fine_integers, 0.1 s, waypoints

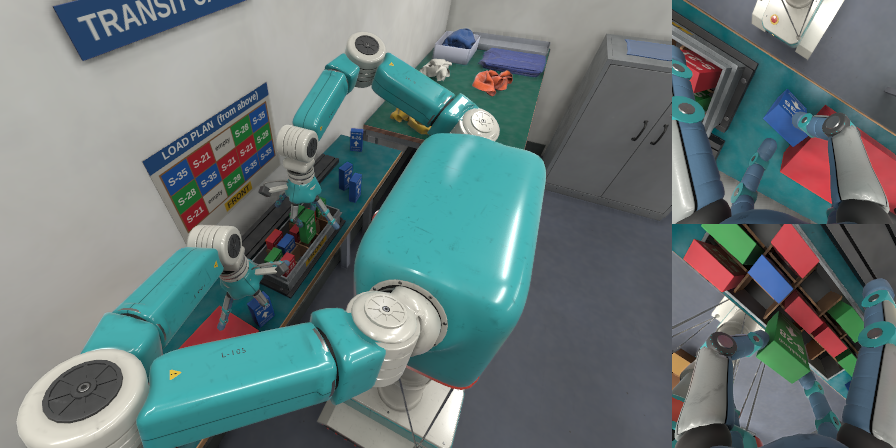R 354 -13 147, 0 0 -100, 0 -100 0, 42, tips 0 -28 124, 86 0 116, 0 27 123, -87 0 116. L 347 216 105, -4 -17 -98, -97 26 -1, 25, tips 0 20 124, 96 0 109, 0 -19 123, -93 0 111. Base. Camera -2 472 744, 33 -60 -73, -88 -47 -2
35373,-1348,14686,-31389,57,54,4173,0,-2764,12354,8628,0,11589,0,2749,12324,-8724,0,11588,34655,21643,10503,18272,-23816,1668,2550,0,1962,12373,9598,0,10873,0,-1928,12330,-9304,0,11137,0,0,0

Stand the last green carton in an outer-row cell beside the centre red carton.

35331,-1380,14553,-31381,67,52,2725,0,-2332,12238,8636,0,11582,0,2110,12157,-9084,0,11234,34646,21644,10496,18367,-23763,1632,2628,0,1958,12376,9621,0,10914,0,-1901,12358,-9601,0,10847,16,6,-12
